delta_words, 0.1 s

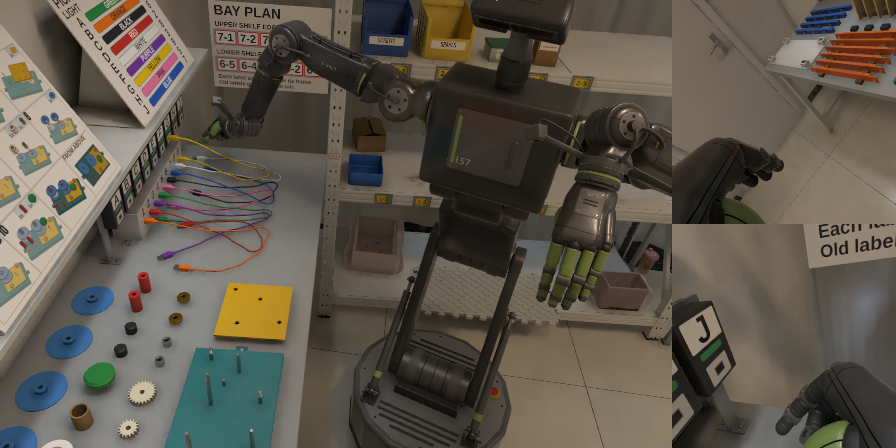R -361 800 1487, -75 66 7, 4 -7 100, 11, tips 15 28 124, 15 65 125, 6 44 74, -10 40 66, -21 39 60. L 354 516 598, 0 100 0, 44 0 90, 96, tips 15 12 123, 21 -106 124, 4 -106 125, -13 -107 122, -28 -104 102. Base. Camera 889, 3 60 80, 100 -6 0

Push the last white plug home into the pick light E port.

R right 1 down 31 away 6 tipright 1 close 1t500500500i500500500m500500500r500500499l500500500 L right 0 B500500500
